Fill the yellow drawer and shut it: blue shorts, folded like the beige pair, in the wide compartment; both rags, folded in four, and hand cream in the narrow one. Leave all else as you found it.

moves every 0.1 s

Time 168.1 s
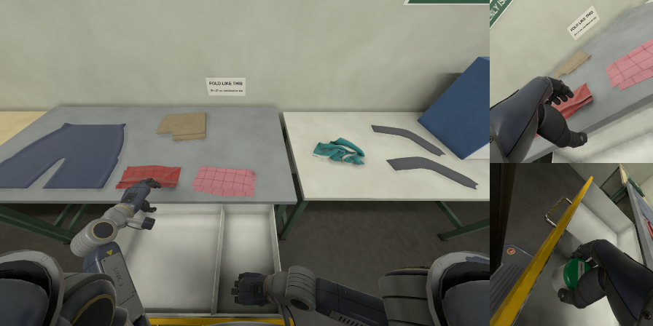C549 R508671252500600500400500502047t515516624i521577625m504579625r488571622l472574609e607612230 L419639325501592538501538408070t515495624i521411625m504411625r487410621l473408608e454630221 E500550

R499500500
hold
hold
R500504499
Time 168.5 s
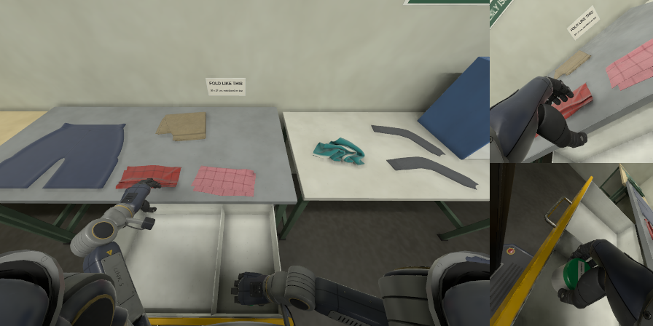C549 R508672252500600500400500502047t515516624i521577625m504579625r488571622l472574609e607612230 L419639325501592538501538408070t515495624i521411625m504411625r487410621l473408608e454630221 E500550

R500511499
R500518499500499500500
R501522499
R501524499
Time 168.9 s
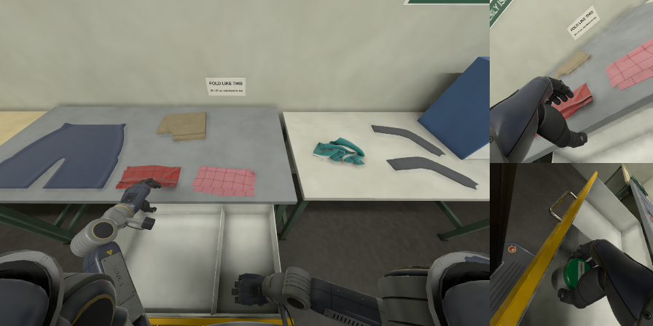C549 R508680252500600500400500501047t515516624i521577625m504579625r488571622l472574609e606613231 L419639325501592538501538408070t515495624i521411625m504411625r487410621l473408608e454630221 E500550

R500525498e498503506
R500523498
R500519499
R500515499
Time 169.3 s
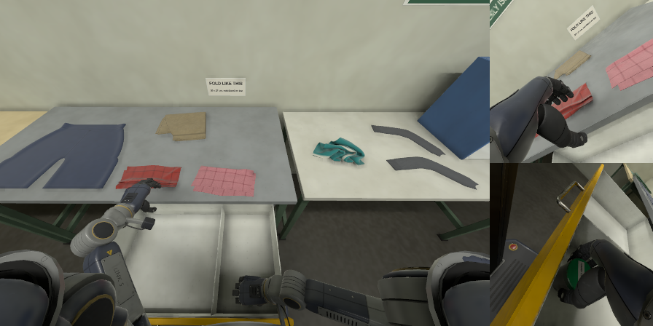C549 R508690252500600500400500501047t515516624i521577625m504579625r488571622l472574609e605615233 L419639325501592538501538408070t515495624i521411625m504411625r487410621l473408608e454630221 E500550

R500511499
hold
R500501500
hold
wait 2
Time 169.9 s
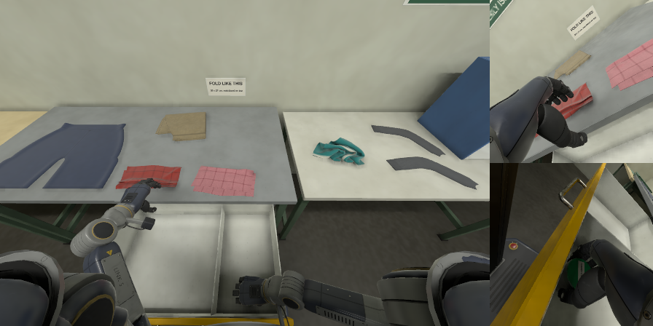C549 R508692252500600500400500501047t515516624i521577625m504579625r488571622l472574609e604615234 L419639325501592538501538408070t515495624i521411625m504411625r487410621l473408608e454630221 E500550

R500501499
R500503499
R500504499
R500504499
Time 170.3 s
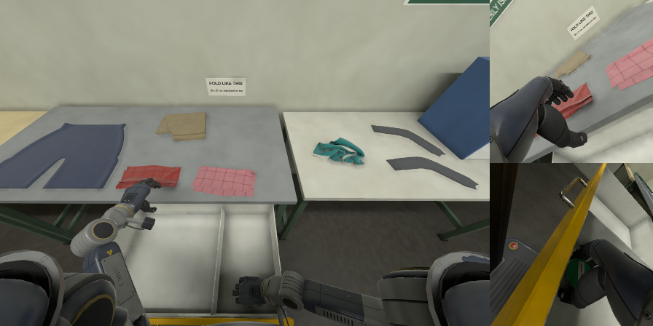C549 R508693252500600500400500501047t515516624i521577625m504579625r488571622l472574609e604616234 L419639325501592538501538408070t515495624i521411625m504411625r487410621l473408608e454630221 E500550

R500504499
R500504500t500520496i498489499m501491498
R500504500
R500504500
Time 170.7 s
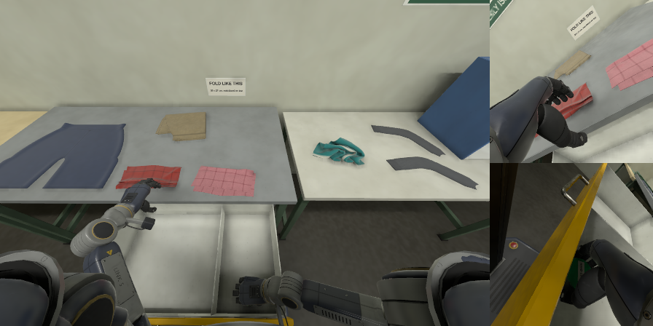C549 R508696252500600500400500501047t515516624i520578626m504579625r488571622l472574609e604616234 L419639325501592538501538408070t515495624i521411625m504411625r487410621l473408608e454630221 E500550

R500504499
R500504499
R500504499
R500504500
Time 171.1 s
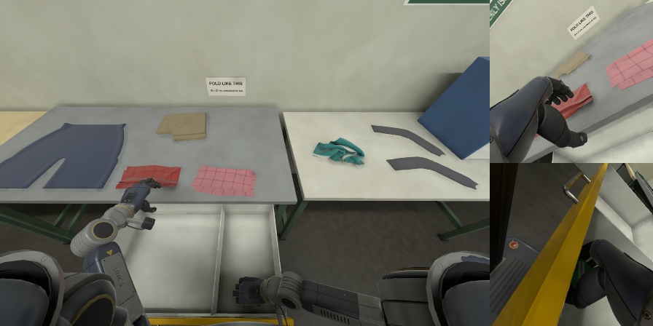C549 R508697252500600500400500501047t515516624i520578626m504579625r488571622l472574609e603617235 L419639325501592538501538408070t515495624i521411625m504411625r487410621l473408608e454630221 E500550

R500499499
R501499499
R500500500
hold
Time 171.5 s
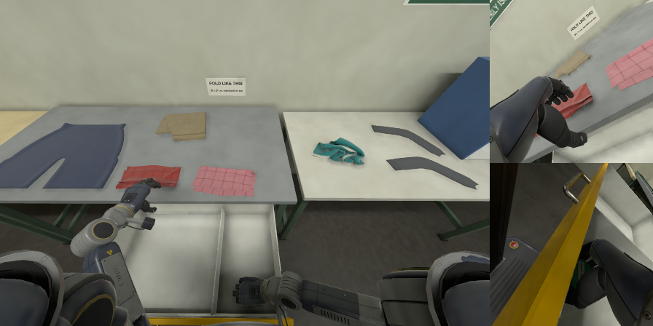C549 R508697252500600500400500501047t515516624i520578626m504579625r488571622l472574609e603617235 L419639325501592538501538408070t515495624i521411625m504411625r487410621l473408608e454630221 E500550

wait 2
Rt500519496m501492498
Rt500509499i500495499m500496499
Rt500499500i500501500m500501500
Rt500498500i500502500m500502500r500502500l500502500
R501500499t500498500i500503500m500503500r500504500l500504500
Rt500497500i500504500m500504500r500505500l500505500
Rt500492500i500508500m500508500r500513500l500512500
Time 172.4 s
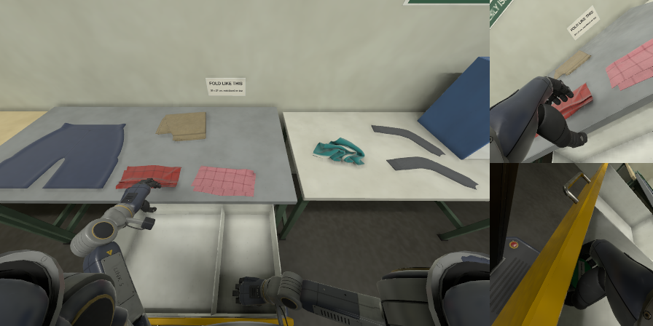C549 R508697252500600500400500501054t515513624i521581626m504582625r488575622l472578609e603617235 L419639325501592538501538408070t515495624i521411625m504411625r487410621l473408608e454630221 E500550

Rt500490500i500509500m500509500r500515500l501513499
Rm500506500r500512500l501509499
Rr500506500
Rl500501500
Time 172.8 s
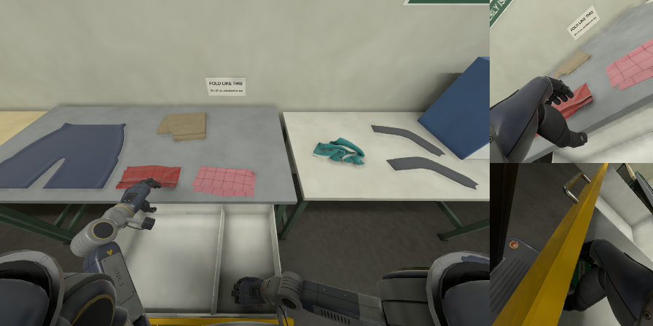C549 R508697252500600500400500501071t515504624i521590626m504590625r487590622l473590609e603617235 L419639325501592538501538408070t515495624i521411625m504411625r487410621l473408608e454630221 E500550

Rl500501500
Rl499502500
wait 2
R500491500
R499481500
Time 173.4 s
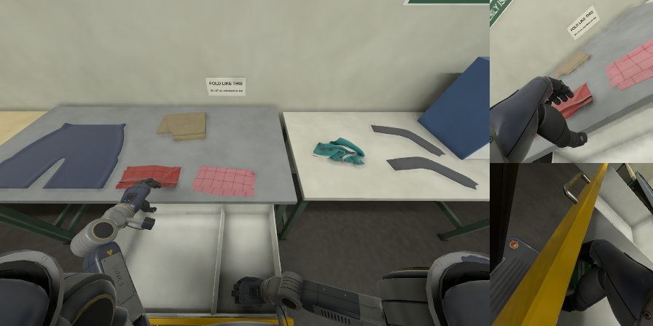C549 R508696252500600500400500501073t515503624i521590626m504590625r487591622l472591609e604616234 L419639325501592538501538408070t515495624i521411625m504411625r487410621l473408608e454630221 E500550

R499471500
R499464500
R498462502
R498464505
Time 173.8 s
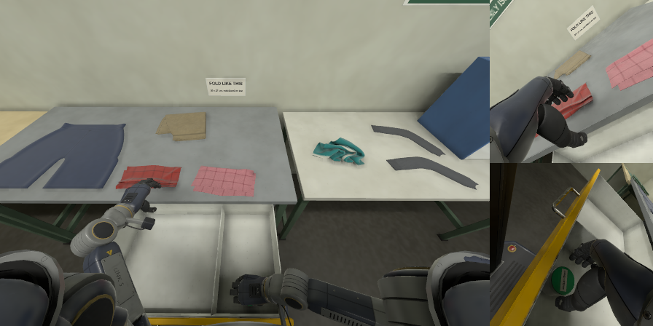C549 R508681252500600500400500501073t515503624i521590626m504591625r487591622l472591609e606614232 L419639325501592538501538408070t515495624i521411625m504411625r487410621l473408608e454630221 E500550

R496466511500501499500
R495466518
R493468525500501500500
R492471529500501500500
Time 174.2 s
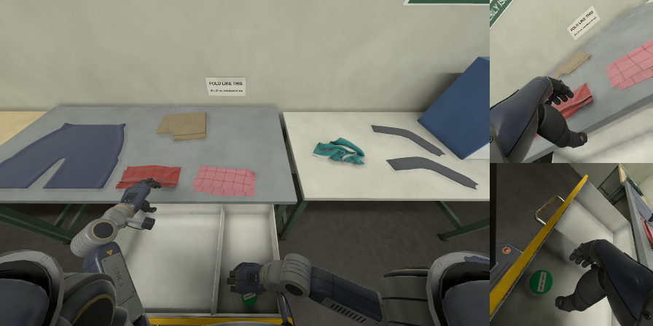C549 R506667260500600500400500502073t515503624i521590626m504591625r487591622l472591609e603617232 L419639325501592538501538408070t515495624i521411625m504411625r487410621l473408608e454630221 E500550

R492476530500502500500e477518508
R492480531e473519508
R491484531500501500500
R491487532500501500500
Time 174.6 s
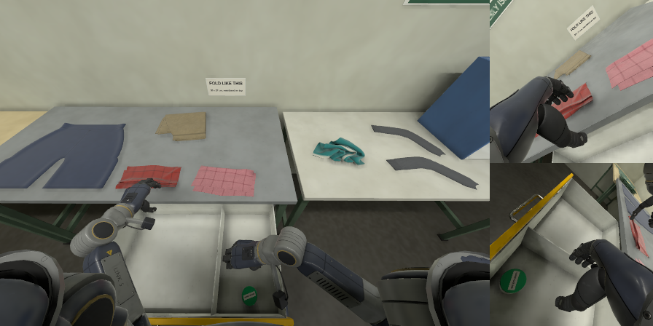C549 R502657274500600500400500504073t515503624i521590626m504591625r487591622l472591609e591625235 L419638325501592538501538408070t515495624i521411625m504411625r487410621l473408608e454630221 E500550

R490489533500501500500
R490489534500501500500
R490490535501501500500
R489491536501502500500
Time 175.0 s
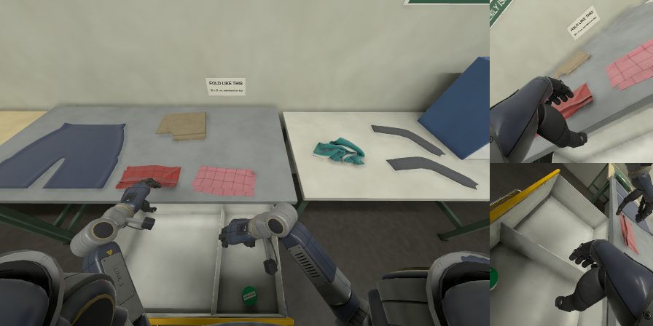C549 R498653289499600500400499506073t515503624i521590626m504591625r487591622l472591609e569632237 L419639325501592538501538408070t515495624i521411625m504411625r487410621l473408608e454630221 E500550

R489491537
R489492537500501500500
R488493538
R488494538501501500500
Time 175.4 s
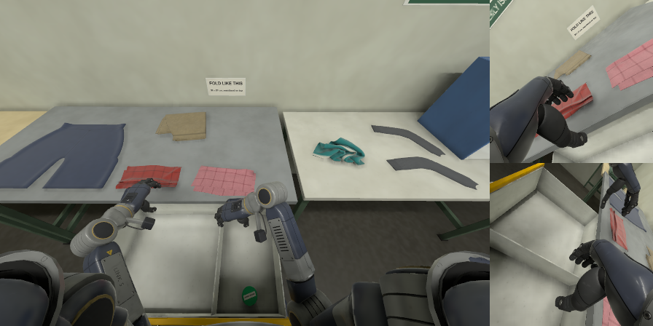C549 R494650304499600499400499508073t515503624i521590626m504591625r487591622l472591609e541632243 L419639325501592538501538408070t515495624i521411625m504411625r487410621l473408608e454630221 E500550

R489494538e457486524
R490495538501501501500e463484526
R491497538500502501500
R491499538
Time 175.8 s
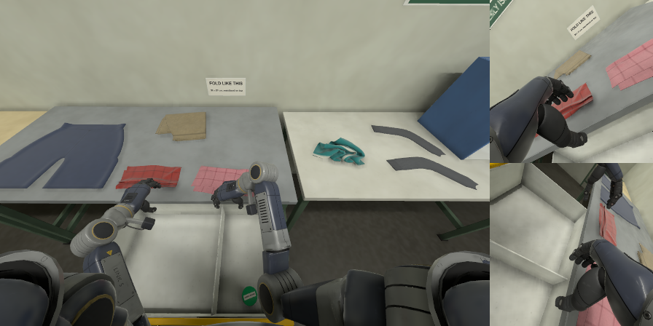C550 R488648323498600499400499509073t515503624i521590626m504591625r487591622l472591609e525625255 L420639325501592538501538408070t515495624i521411625m504411625r487410621l473408608e455630221 E500550

R490500539501501500500
R490500541
R490500542501502500500
R491501541
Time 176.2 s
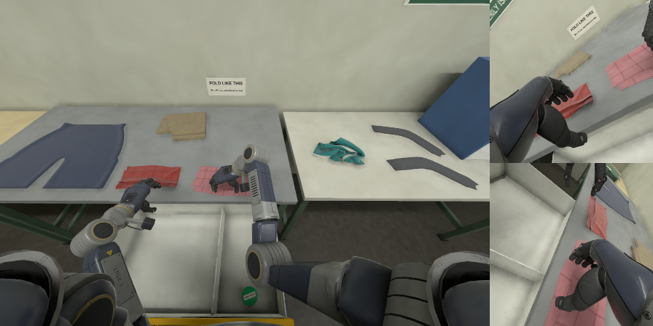C550 R484648341499600499401499511073t515503624i521590626m504591625r487591622l472591609e518617269 L420639325501592538501538408070t515495624i521411625m504411625r487410621l473408608e455630221 E500550

R491503538e493478530
R492504533501501501500e496479527
R494506525501502501500
R497510517
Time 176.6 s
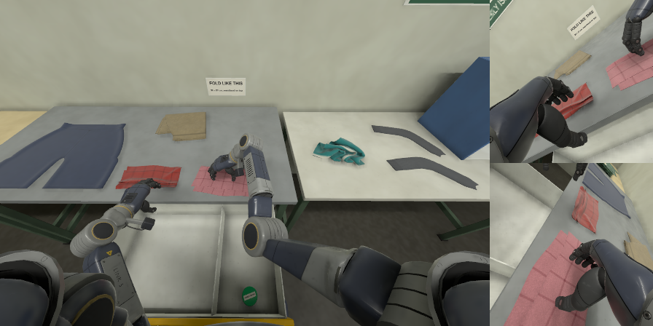C550 R481651356499600499401499512073t515503624i521590626m504591625r487591622l472591609e517608281 L420639325501592538501538408070t515495624i521411625m504411625r487410621l473408608e455630221 E500550

R498514509
R499515504
R500510501
hold
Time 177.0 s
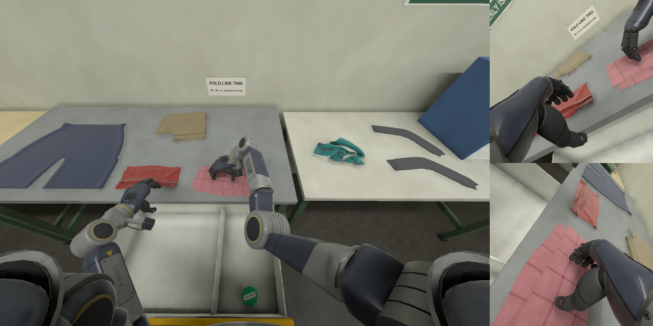C550 R480656359499600500401499513073t515503624i521590626m504591625r487591622l472591609e518607284 L420639325502592538501538408070t515495624i521411625m504411625r487410621l473408608e455630221 E500550

hold
hold
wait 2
R502499498
hold
